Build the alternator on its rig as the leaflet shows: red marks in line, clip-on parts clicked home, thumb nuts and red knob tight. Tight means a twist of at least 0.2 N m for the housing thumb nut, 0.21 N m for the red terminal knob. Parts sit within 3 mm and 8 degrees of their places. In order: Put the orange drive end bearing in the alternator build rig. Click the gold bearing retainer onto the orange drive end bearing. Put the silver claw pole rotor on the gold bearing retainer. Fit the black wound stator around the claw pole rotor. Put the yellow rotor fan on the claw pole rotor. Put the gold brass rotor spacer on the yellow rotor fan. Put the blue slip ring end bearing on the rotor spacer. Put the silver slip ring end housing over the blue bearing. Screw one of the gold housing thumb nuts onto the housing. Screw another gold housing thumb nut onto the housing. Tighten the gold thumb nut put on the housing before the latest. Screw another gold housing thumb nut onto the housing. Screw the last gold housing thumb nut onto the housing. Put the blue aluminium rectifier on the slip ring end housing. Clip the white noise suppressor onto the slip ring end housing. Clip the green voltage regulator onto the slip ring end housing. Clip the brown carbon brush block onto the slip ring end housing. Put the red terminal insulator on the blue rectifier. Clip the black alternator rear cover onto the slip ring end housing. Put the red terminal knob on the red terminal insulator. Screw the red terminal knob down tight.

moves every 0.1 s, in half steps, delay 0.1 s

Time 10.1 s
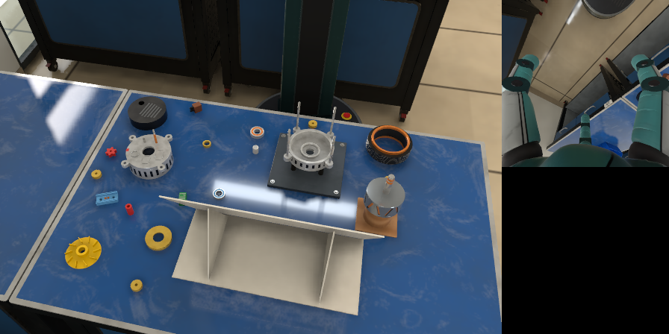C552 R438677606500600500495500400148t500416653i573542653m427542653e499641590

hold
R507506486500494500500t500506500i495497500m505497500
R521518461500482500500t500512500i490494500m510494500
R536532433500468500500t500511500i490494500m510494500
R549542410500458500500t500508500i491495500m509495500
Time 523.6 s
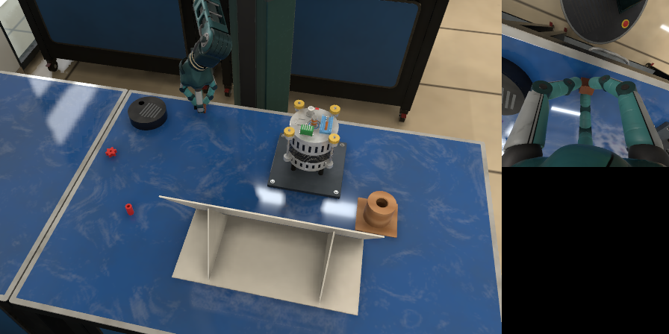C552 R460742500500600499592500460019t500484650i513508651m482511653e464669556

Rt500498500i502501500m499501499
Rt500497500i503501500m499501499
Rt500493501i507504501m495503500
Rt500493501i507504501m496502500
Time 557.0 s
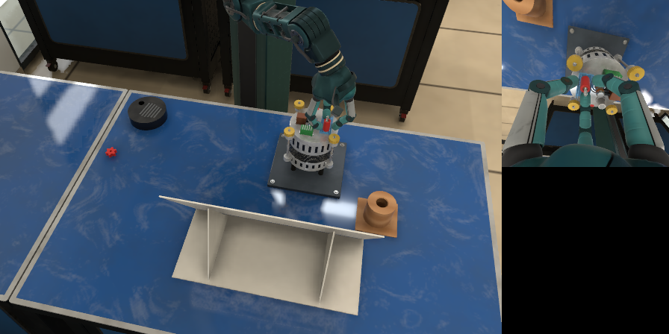C552 R543700440500600500416500554026t500479652i519511653m482510653e495659504

R497440501t500497500i502501500m497502500
R489422505500496500500t500491500i507504500m492504500
R476426510500490500500t500486500i512507500m488507500
R447446522497476498500t500484500i515508500m485508500
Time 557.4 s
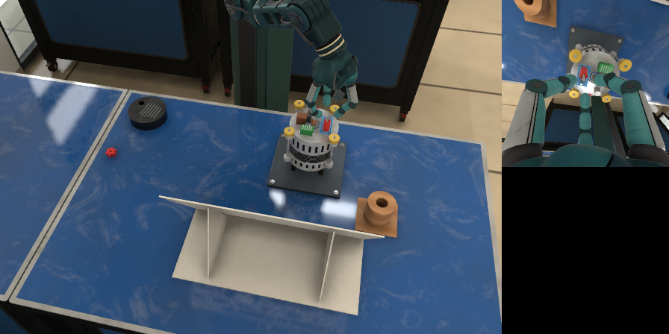C552 R542688440500600500415500552036t500473652i523513653m477513653e496657502

R416476535491462496500t500483500i516509500m484509500
R393510548480452494500t500483500i516509500m484509500
R385530552470446491500t500483500i516509500m484509500
R383544556461444493500t500483500i516509500m484509500
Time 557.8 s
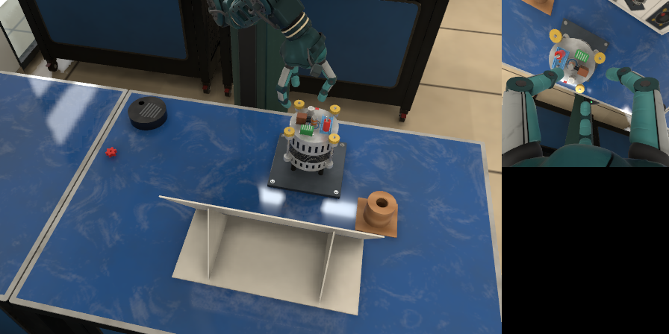C552 R524685448505599489404508526080t500451652i542524653m458524653e486665507

R384548554457444500500t500483500i516509499m484509499
R388548552454444507500t500485500i514508499m486508499
R390548551453444516500
R394548549452448525500
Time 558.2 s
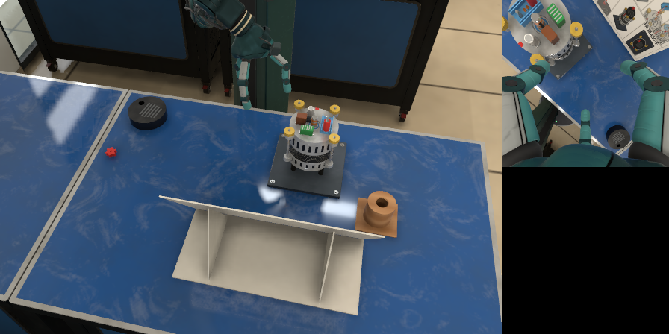C552 R500694458514591461402508482123t500430653i560535652m440535652e469678529

R397548549450450534500
R398546547455454545500
R400546548460456552500
R404546546469456564500
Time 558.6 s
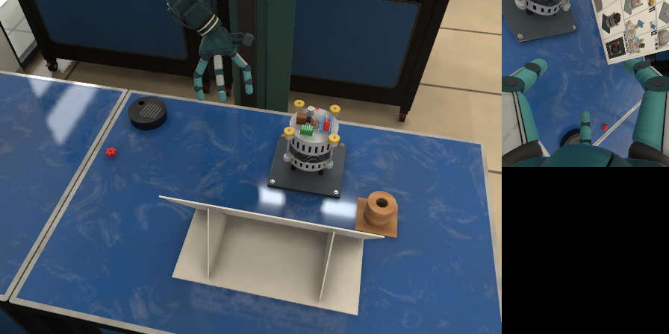C552 R479703468510576436417471452128t500428652i563536652m437536652e464682553

R405546544480458573500
R407542541492458576500
R410542540502460579500
R415540537511460577500
